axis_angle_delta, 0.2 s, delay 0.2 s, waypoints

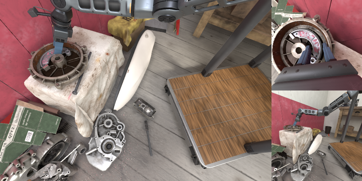R 957 -365 441, 46 6 -88, 11 -99 -1, 42. Camera 748 169 907, -16 -45 -88, -97 24 6

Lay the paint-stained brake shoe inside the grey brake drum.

position: -3.0 -0.5 6.5; rotation: -0.98 -0.02 0.20 0.6
